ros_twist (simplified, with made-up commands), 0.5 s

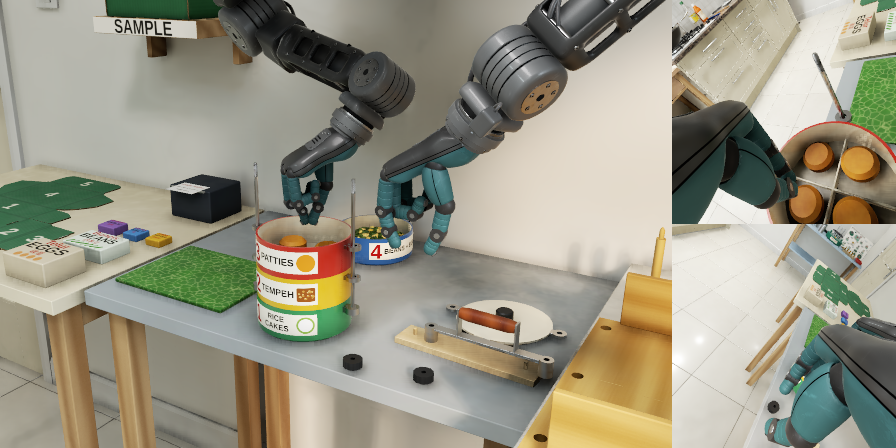R -99 -262 1001, 0 0 -100, 0 100 0, 16, tips 15 25 124, 15 69 126, 6 43 74, -10 41 66. L 41 -21 948, 3 3 -100, 71 -70 0, 0, tips 15 -39 125, 17 -51 125, 6 -44 69, -10 -41 61. Base. Camera -814 -603 1294, 80 50 -33, 53 -85 0

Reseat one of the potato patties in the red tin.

right_twist: {linear: {x: 0.000, y: 0.000, z: 0.000}, angular: {x: 0.00, y: 0.00, z: 0.00}}
right_gripper: {position: 0.016}
right_thumb: {thumb_x: 0.000, thumb_y: 0.000, thumb_z: 0.000}
right_index: {index_x: 0.000, index_y: 0.000, index_z: 0.000}
right_middle: {middle_x: 0.000, middle_y: 0.000, middle_z: 0.000}
right_ring: {ring_x: 0.000, ring_y: 0.000, ring_z: 0.000}
left_twist: {linear: {x: 0.029, y: 0.037, z: 0.000}, angular: {x: 0.04, y: -0.02, z: 0.11}}
left_gripper: {position: 0.011}
left_thumb: {thumb_x: 0.000, thumb_y: 0.039, thumb_z: 0.003}
left_index: {index_x: -0.004, index_y: -0.042, index_z: 0.005}
left_middle: {middle_x: 0.000, middle_y: 0.000, middle_z: 0.006}
left_ring: {ring_x: 0.000, ring_y: 0.001, ring_z: 0.005}
cmd_vel: {linear: {x: 0.000, y: 0.000}, angular: {z: 0.000}}
